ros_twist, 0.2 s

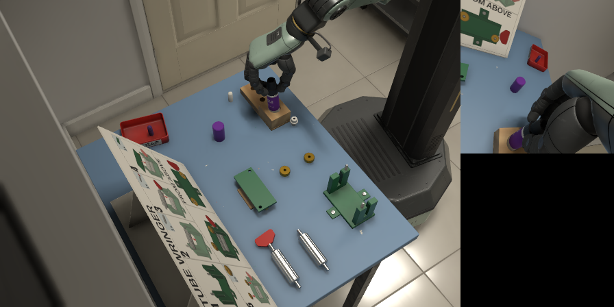R 550 145 123, -7 3 -100, 92 -39 -8, 19, tips 21 35 148, 30 72 149, 8 73 149, -13 52 67. Base. Camera 900 868 1036, -17 -53 -83, -93 37 -4

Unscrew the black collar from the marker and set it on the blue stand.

twist: {linear: {x: 0.005, y: 0.019, z: 0.001}, angular: {x: 0.01, y: 0.02, z: 1.38}}
gripper: {position: 0.003}
thumb: {thumb_x: 0.000, thumb_y: 0.000, thumb_z: 0.000}
index: {index_x: 0.000, index_y: 0.000, index_z: 0.000}
middle: {middle_x: 0.000, middle_y: 0.000, middle_z: 0.000}
ring: {ring_x: 0.000, ring_y: 0.000, ring_z: 0.000}
cmd_vel: {linear: {x: 0.000, y: 0.000}, angular: {z: 0.00}}
